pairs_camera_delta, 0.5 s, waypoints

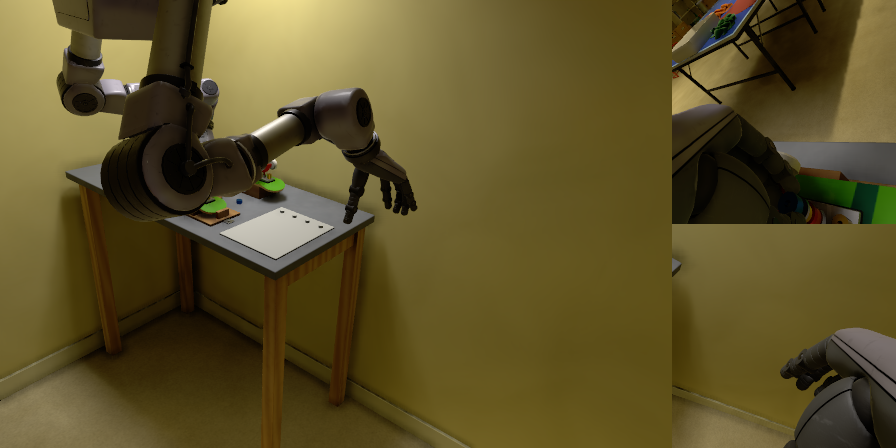R 68 -24 868, -8 90 43, 76 -22 61, 96, tips 15 -12 123, 26 105 124, 5 106 125, -16 106 122, -40 102 103. L -402 -133 1309, -8 90 42, -13 -43 89, 12, tips 15 -33 124, 22 -62 126, 5 -58 125, -12 -43 56, -28 -40 51. Base. Camera 1348, 8 -90 -43

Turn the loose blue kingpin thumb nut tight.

R: position x=-1 y=+0 z=+0 thumb thumb_x=+0 thumb_y=+0 thumb_z=+0 | L: position x=-2 y=+1 z=-1 rotation rx=+5.3 ry=-55.2 rz=-25.6 grip=+5 thumb thumb_x=+0 thumb_y=+3 thumb_z=+0 index index_x=+0 index_y=-3 index_z=+0 middle middle_x=+0 middle_y=-4 middle_z=+0 ring ring_x=+0 ring_y=+1 ring_z=+1 little little_x=+0 little_y=+1 little_z=+1 | base forward=+0 left=+0 turn_left=+0.0
